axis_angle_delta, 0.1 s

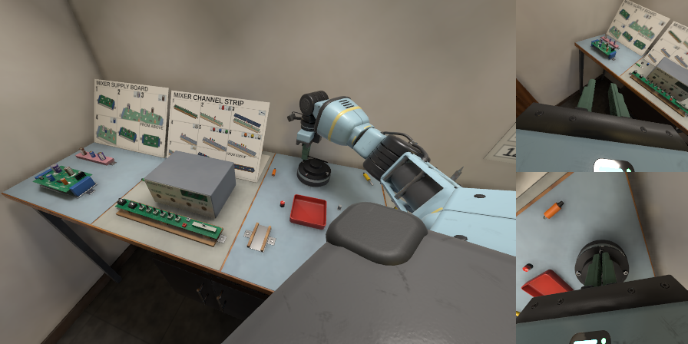R 524 -608 81, -1 -1 -100, 29 -96 1, 4. L 551 350 263, 85 -34 -41, -37 -93 0, 25. Base. Head -40 40. Camera 154 -55 533, 59 -49 -64, -64 -76 0

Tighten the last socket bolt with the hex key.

right position: 0.0 0.0 1.5; gripper: 0.0
left position: 0.0 0.0 0.0
base: 0.0 0.0 0.0
head: 0.2 0.0
